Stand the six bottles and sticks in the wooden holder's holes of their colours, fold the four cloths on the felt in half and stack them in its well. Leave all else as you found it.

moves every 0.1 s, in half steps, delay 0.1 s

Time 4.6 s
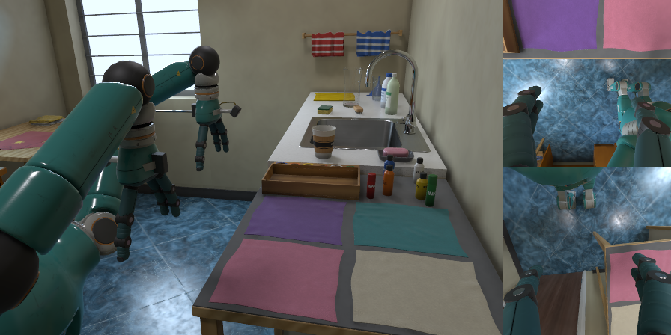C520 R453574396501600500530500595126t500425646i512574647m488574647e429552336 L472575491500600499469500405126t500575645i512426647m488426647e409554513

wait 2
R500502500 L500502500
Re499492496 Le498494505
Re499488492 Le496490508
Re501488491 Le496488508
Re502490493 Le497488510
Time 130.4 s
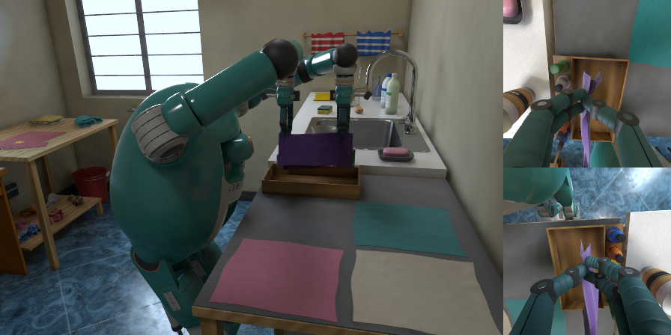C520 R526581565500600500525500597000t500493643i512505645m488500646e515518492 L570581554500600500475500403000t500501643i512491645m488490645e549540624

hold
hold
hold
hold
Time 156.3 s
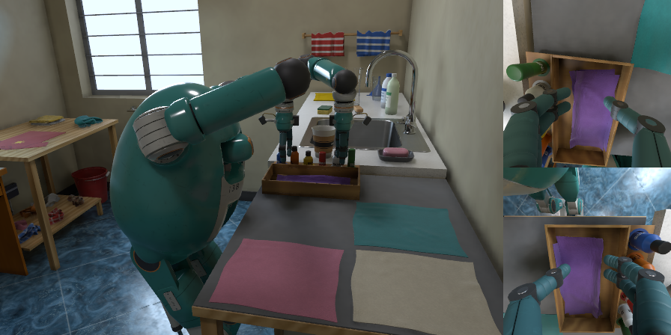C520 R525599556500600500518500598049t500466645i512533646m488533646e522527481 L569599546500600500482500402049t500534646i512467647m488467646e551537618

R509492452500484500500 L513492476500484500500
R510492450500482500500 L514492478500482500500e509492478
R512492447500482500500 L516494478500482500500e509490476
R515494444500480500500 L517494475500480500500
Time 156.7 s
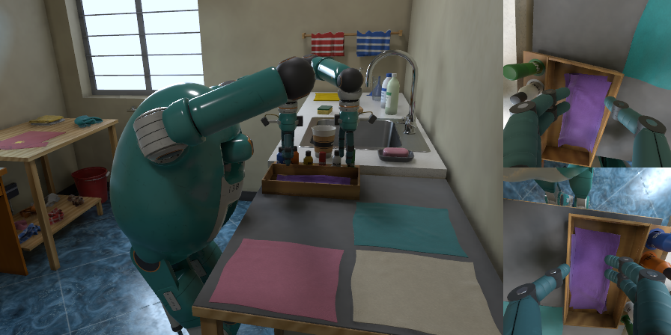C520 R527597545500600501505499600050t500466645i512533646m488533646e522527470 L572597542500600500495500400050t500534646i512467647m488467646e554536613

R518498441500478500500 L517496475500478500500
R519500438500478500500 L519500476500478500500
R523498437500478500500 L521500476499478498500
R525500437498476501500 L519500476499476498500
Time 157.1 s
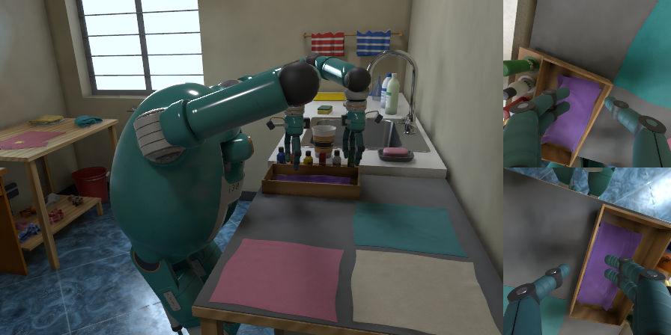C520 R531596532500600501489499599050t500466645i512533646m488533646e522529456 L576597536500600500511500401050t500534646i512467647m488467646e556536607

R526502434498474501500 L519500476500474500500
R530500433500474500500 L521500474500474500500
R534500431500474500500e484506442 L521500474500474500500
R535500431500472500500 L521498474499472498500
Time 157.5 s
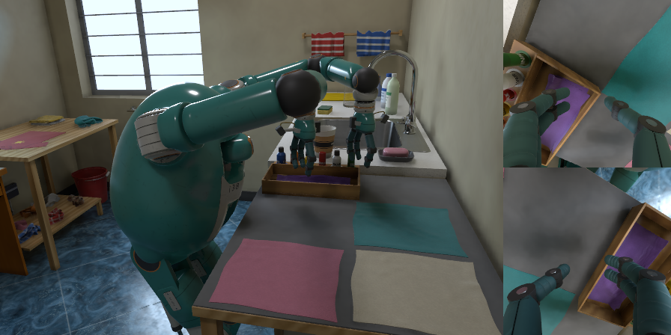C520 R537596517500600501470499595050t500466645i512533646m488533646e519531443 L581597531500600500531500405050t500534646i512467647m488467646e558537601

R539500434500472500500 L521498474499472498500
R539500436499472498500 L521500476500474500500
R543500434499472498500 L521500476500472500500
R545500434500472500500 L519500475499472498500
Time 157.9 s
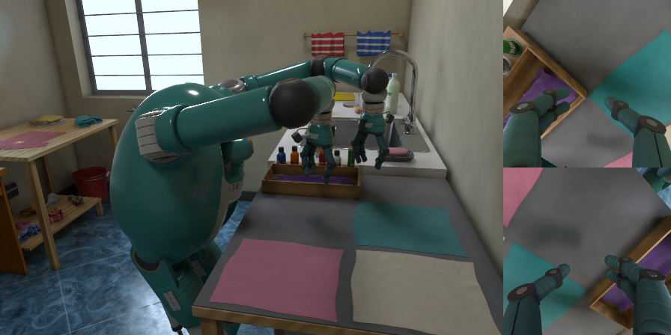C520 R545596502500600500450500587050t500466645i512533646m488533646e516534432 L585597525500600500550500413050t500534646i512467647m488467646e560537594

R544500438500472500500 L519500475499472498500
R545500440499472498500e487506475 L519500475500472500500
R548500443499474498500e489504480 L517500475500474500500
R549502445500474500500e493508486 L517500475500476500500
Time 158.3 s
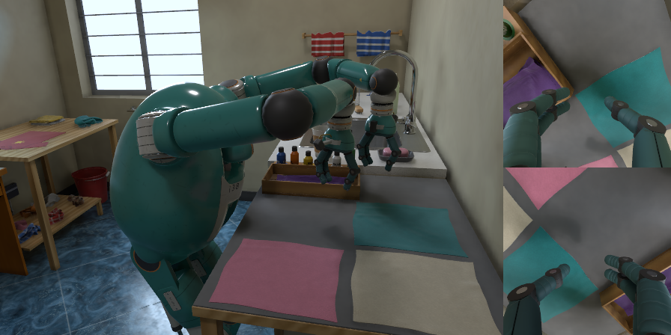C520 R555596488500600500433500574050t500466645i512533646m488533646e513537426 L590597519500600500567500426050t500534646i512467647m488467646e561537587

R548504448500474500500 L517502477499476498500
R548506450499476498500 L517508477499476498500
R547510452499476498500 L517510477498476501500
R546514457500476500500 L517512477500478500500
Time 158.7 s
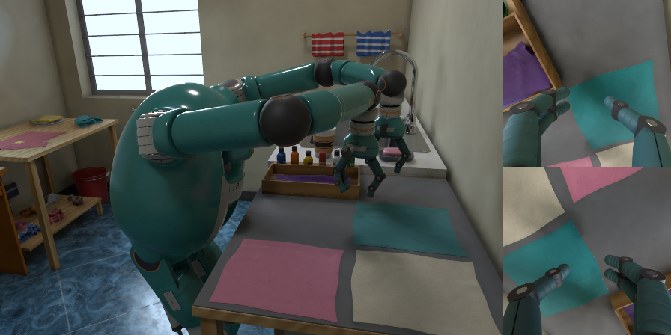C520 R566598476500600500420500560050t500466645i512533646m488533646e513540425 L593598514500600500580500440050t500534646i512467647m488467646e562538581

R546514461499478498500 L516516478500480500500
R544516462499480498500 L514516478499480498500
R543516464499482498500 L514516480499480498500
R541516467499482498500 L514516480500482500500
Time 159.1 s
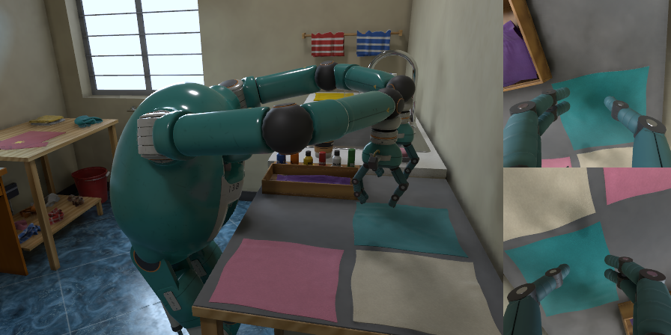C520 R576601467500600500412499547050t500466645i512533646m488533646e514544426 L597601509500600500589500453050t500534646i512467647m488467646e562541575

R539516472500482500500 L513516483500484500500
R536516475500484500500e512506517 L511514483499484498500
R533514478499486498500 L509512484499486498500
R529510479499488498500 L511512488500488500500
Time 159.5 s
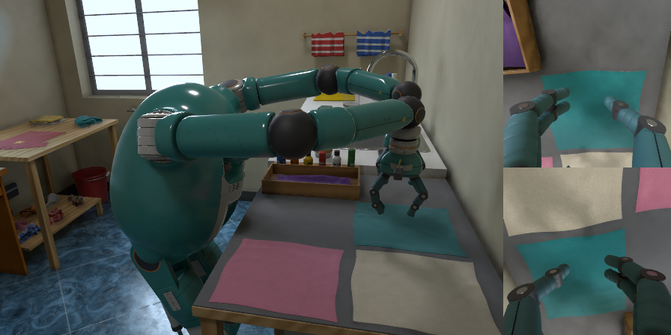C520 R584605461499600501406499535050t500466645i512533646m488533646e517546430 L600605506500600500594500465050t500534646i512467647m488467646e562543570

R526508483499490498500 L511508488500490500500
R521510487500492500500 L508510491500492500500
R513506494 L502506495
L501502497500498500500
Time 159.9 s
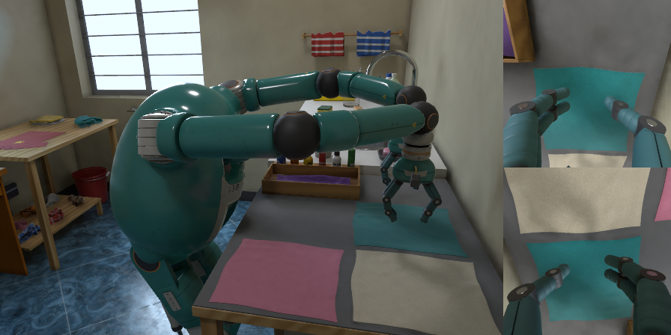C520 R589607458499600501404499528050t500466645i512533646m488533646e519548433 L601607503500600500596500472050t500534646i512467647m488467646e562544566

R500500500499500498500 L500500500
R498500501
hold
R500502500 L500502500
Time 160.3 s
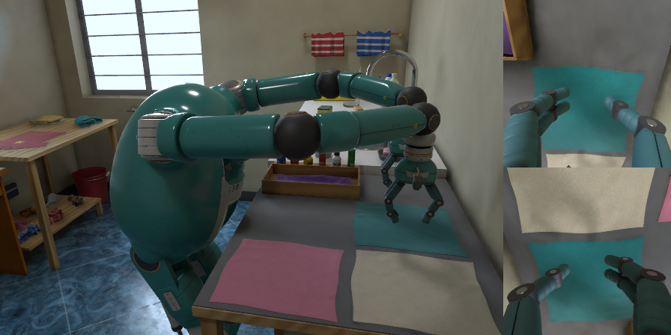C520 R589607458500600500404500528050t500466645i512533646m488533646e519548433 L601607503500600500596500472050t500534646i512467647m488467646e562544566

R500510500 L500510500
R500520500 L500522500
R500530500 L503532501501500502500
R501536502 L503538501e500514494
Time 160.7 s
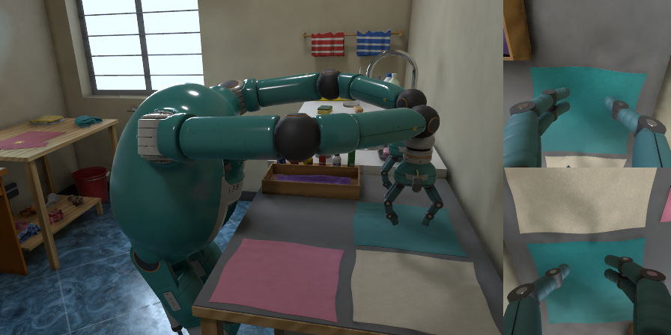C520 R589610458500600500404500528050t500466645i512533646m488533646e519550432 L601610503500600500596500472050t500534646i512467647m488467646e562547566

R501540502501498502500 L503542501
R501538502 L503540501501500502500
R500536500 L501536502
R502524499 L500524500
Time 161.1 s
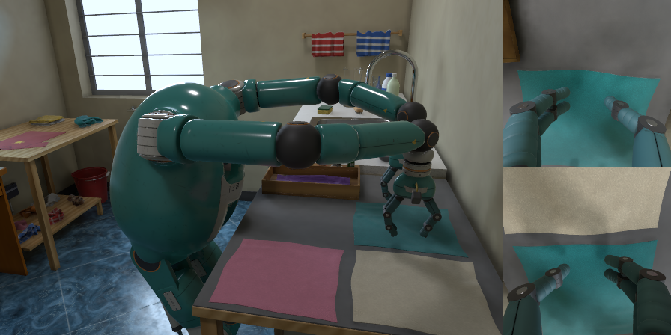C520 R589618458499600501404499527050t500466645i512533646m488533646e519555433 L602619504498600501596502472050t500534646i512467647m488467646e562551565

R500514500 L500516500
R498510501 L500510500
R500508500 L500508500
R500508500 L500508500
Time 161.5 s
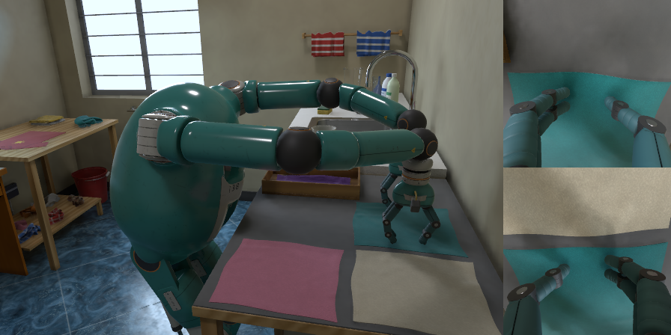C520 R589621458499600501404499527050t500466645i512533646m488533646e519556434 L602622504498600501596502472050t500534646i512467647m488467646e562552565

R500508500 L500508500
R500506500 L500506500
hold
Ri500500501
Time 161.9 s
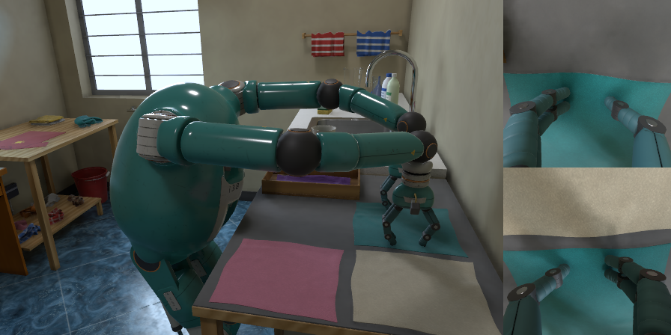C520 R589622458499600501404499527050t500466645i512533646m488533646e520557434 L602623504498600501596502472050t500534646i512467647m488467646e562553565

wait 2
Rt500505500i500496500m500496500 Lt500495500i500505500m500505500
hold
Ri500496500m500496500 Lt500495500i500505500
Rt500505500m500496500 Lt500494500i500505500m500505500
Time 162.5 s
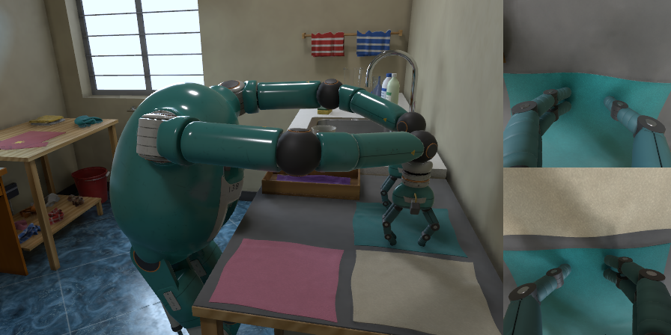C520 R589622458499600501404499527046t500469645i512533646m488530646e520557434 L602623504499600500596501472045t500532646i512471647m488471646e562553565

Rt500505500m500496500 Li500505500m500505500
Rt500505500i500500501m500496500 Lt500494499i500505500
Rt500505500m500496500 Lt500494499i500505500m500504500
Rt500505500m500496500 Lt500494499i500505500m500504500
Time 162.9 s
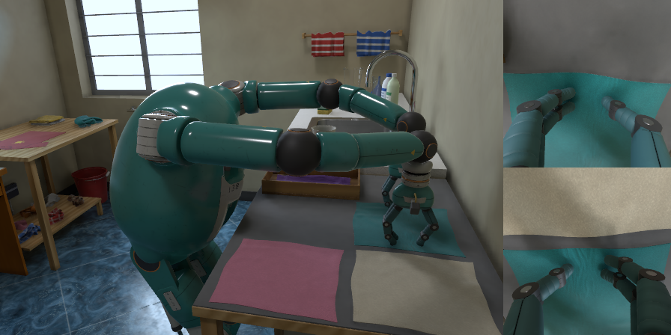C520 R589622458499600501404499527040t500473646i512533646m488526646e520557434 L602623504499600500596501472036t500529646i512476647m488476646e562553565

Rt500505500m500496500 Lt500495500i500505500m500504500
Rt500505500m500496500 Lt500495500i500505500m500504500
Rt500506500m500496500 Lt500495500i500505500m500504500
Rt500506500m500496500 Lt500494500i500505500m500504500
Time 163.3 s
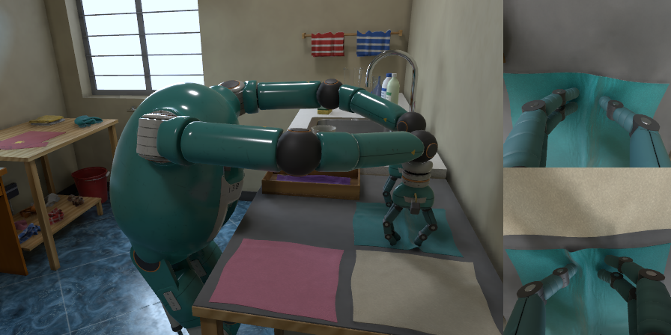C520 R589622458499600501404499527033t500477646i512533647m488522646e520557434 L602623504499600500596501472028t500526646i512482647m488480646e562553565

Rt500506500m500496501 Lt500494500i500505500m500504500
Rt500506500m500496501 Lt500499499i500505500m500504500
Rt500506499i500499500m500495500 Li500505500m500504500
Rt500507500m500494500 Li500505500m500504500
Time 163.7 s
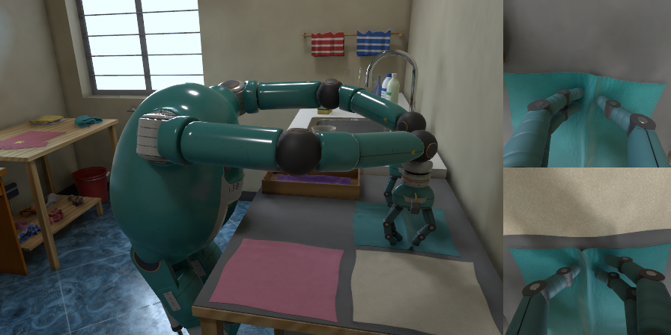C520 R589622458499600500404499527026t500482646i512534647m488518647e520557434 L602623504499600500596501472020t500524646i512487647m488485646e562553565

Rt500506500m500493500 Li500505500m500504500
Rt500506500m500498500 Li500506500m500505500
Rt500506499m500499499 Lt500500501i500506499
Rt500506499 L504502499i500507499m500505500
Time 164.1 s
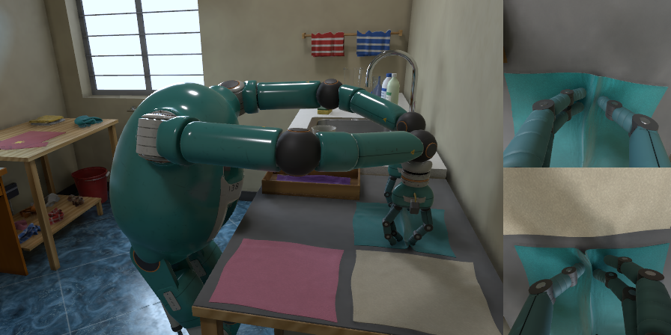C520 R589622458499600501404499527017t500490646i512532647m488516647e519557434 L602623504498600501596502472017t500524645i512491647m488490646e562553565

Rt500506500 Li500507499m500505500
Rt500505500 Lt500501500i500506500m500505500
Rt500505500m500499500 Lm500505500
Rt500503498i500496499m500496499 Li500502500m500505500
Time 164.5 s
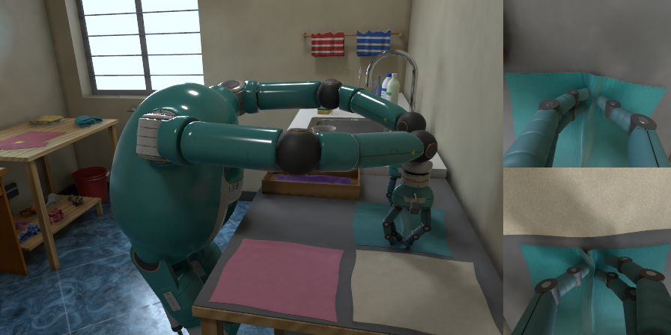C520 R589622458499600501404499527012t500496646i512533647m488516647e520557434 L602623504498600501596502472009t500523645i512499647m488495647e562553565

Rt500506496i500493499m500493498 Lt500499500m500501500
Rt500507496i500491499m500492498 Lt500495499i500504498m500503498
Rm500493498 Lt500491498i500506497m500505497
Lt500491497i500506497m500505497
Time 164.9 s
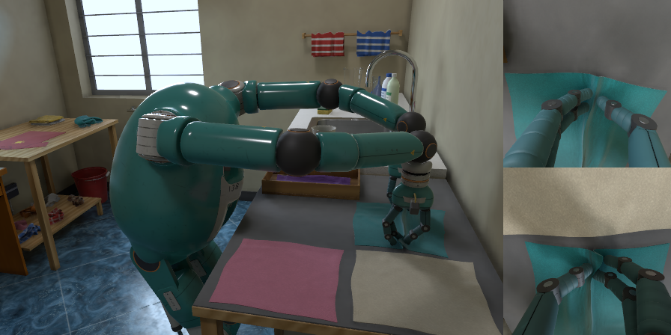C520 R589622458499600501404499527004t500501643i512531646m488513646e520557434 L602623504498600501596502472004t500521645i512501646m488498646e562553564

Lm500504498
Lm500503499
Ri500495499m500494498 Lt500496499
hold
hold
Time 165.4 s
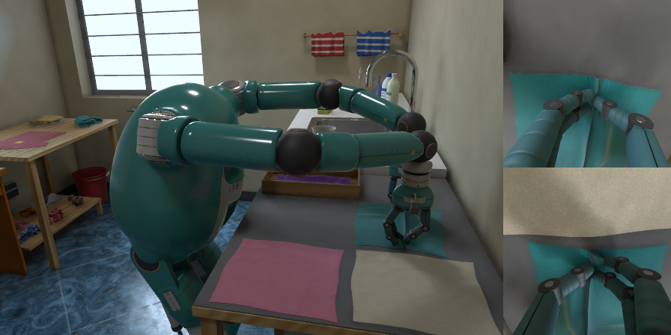C520 R589622458499600501404499527002t500501643i512527646m488514646e520557434 L602623504498600501596502472000t500516644i512503645m488501644e562553564

Rm500493498
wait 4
L500502500
hold
hold
R502506499
hold
L502502499
hold
hold
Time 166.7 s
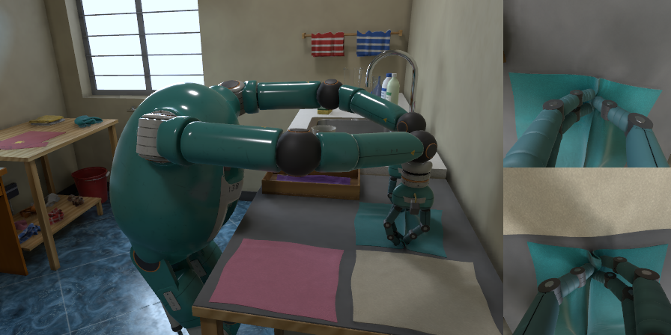C520 R589622458499600501404499527001t500501643i512525645m488514646e519557434 L602624504498600501596502472000t500516644i512503645m488501644e562553564

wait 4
L501498502t500491496i500507496m500506497
L501494502t500488495i500509495m500508496
L498492501t500492497i500502498m500501499
L496494501499500498500t500499500i500488501m500488502
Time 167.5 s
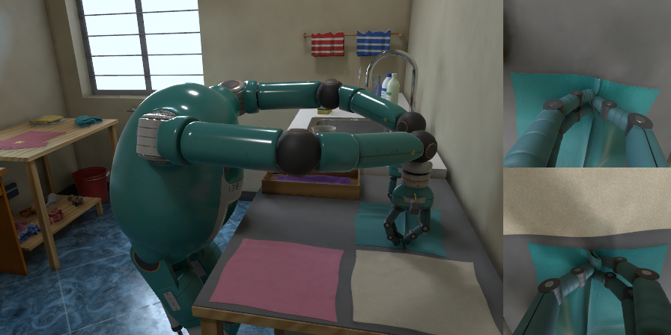C520 R589622458499600501404499527001t500501643i512525645m488514646e519557434 L602623504498600501596502472000t500515644i512503645m488503644e562552565

L496496501t500505502i500479502m500479503
Lt500507502i500478501m500479502
Rt500504499 L502504499t500506502i500486501m500487501
L502508499
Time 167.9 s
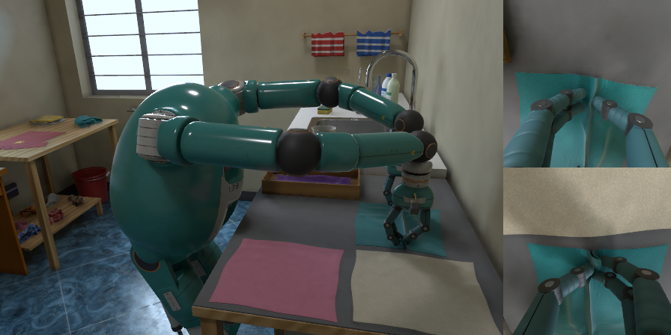C520 R589622458499600501404499527001t500501643i512525645m488514646e520557434 L601622504499600500596501472018t500519645i512484646m488483646e562552566

Ri500498500 L502510499m500499500
Rt500504498 L502510499
Rm500492498
Ri500498500
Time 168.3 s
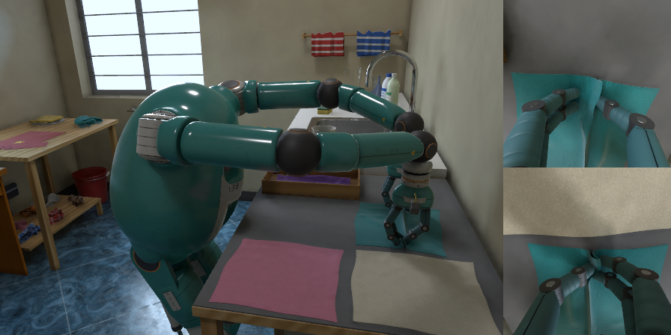C520 R589622458499600501404499527000t500502643i512524645m488514646e520557434 L601623504499600500596501472023t500520646i512481646m488481646e562552566

Lt500499500
L500504500500500500500t500499500
hold
Rt500504498
Rt500506497i500497499m500490497
Rt500512493i500492498m500485495 Lt500492497i500506498m500506498
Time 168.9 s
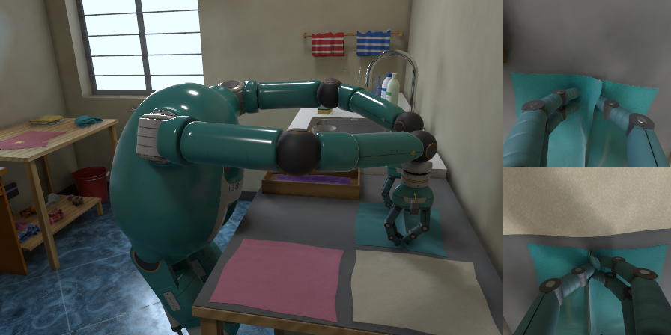C520 R589622458499600501404499527000t500502643i512522645m488514646e520557434 L601623504500600500596500472023t500520646i512481646m488481646e562552566

Rt500516490i500489497m500482493 Lt500484494i500512496m500512496
Rt500516490m500481493 Lt500479491i500516494m500516494
Lt500486494i500511496m500512496
Rm500480493 Lt500496500i500504500m500504500
